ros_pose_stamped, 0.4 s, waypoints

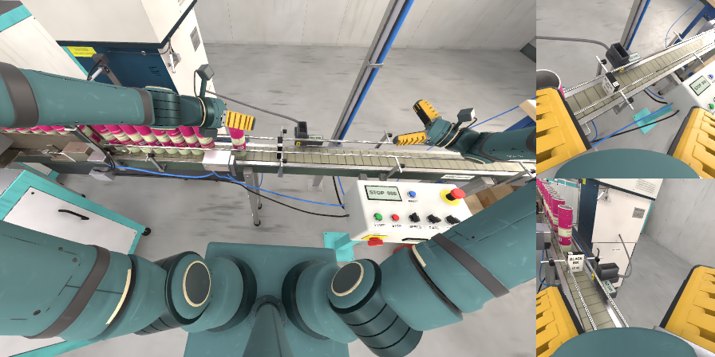R 531 -394 275, 56 82 -7, 77 -49 42, 87. L 474 106 323, 58 -62 -53, -65 -75 17, 87. Camera 77 3 657, 51 3 -86, 5 -100 0
right_pose: {position: {x: 0.5311, y: -0.3936, z: 0.2748}, orientation: {x: -0.558, y: -0.473, z: -0.658, w: 0.181}}
right_gripper: {position: 0.0870}
left_pose: {position: {x: 0.4744, y: 0.1065, z: 0.3226}, orientation: {x: 0.833, y: -0.267, z: 0.423, w: 0.236}}
left_gripper: {position: 0.0870}

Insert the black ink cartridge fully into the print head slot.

right_pose: {position: {x: 0.5314, y: -0.3936, z: 0.2747}, orientation: {x: -0.558, y: -0.473, z: -0.658, w: 0.181}}
left_pose: {position: {x: 0.5110, y: 0.0498, z: 0.2759}, orientation: {x: 0.889, y: -0.194, z: 0.385, w: 0.155}}
